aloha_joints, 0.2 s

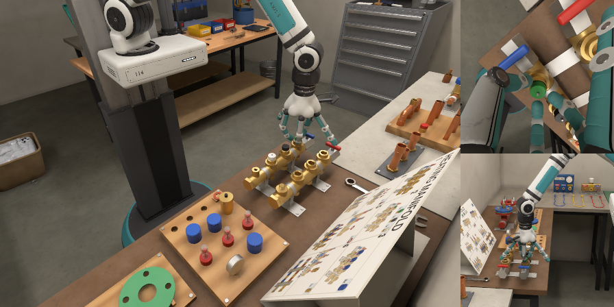R joints -29 47 95 0 38 116, 559 273 95, 0 0 -100, 5 -100 0, 31, tips 0 -24 146, 105 -35 136, 14 19 146, -14 19 146, -107 -35 134. Torso joints 785. Base. Camera 997 -326 585, -64 47 -61, 62 78 -5
[-0.500, 0.824, 1.651, 0.000, 0.665, 2.018, 0.20, 0.000, -0.024, 0.146, 0.105, -0.035, 0.136, 0.014, 0.019, 0.146, -0.014, 0.019, 0.146, -0.107, -0.035, 0.134, 0.785, 0.000, 0.000, 0.000]

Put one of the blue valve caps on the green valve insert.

[-0.491, 0.744, 1.719, 0.002, 0.625, 2.025, 0.30, 0.000, -0.032, 0.147, 0.111, -0.036, 0.132, 0.019, 0.026, 0.147, -0.019, 0.026, 0.147, -0.112, -0.037, 0.130, 0.785, 0.000, 0.000, 0.000]
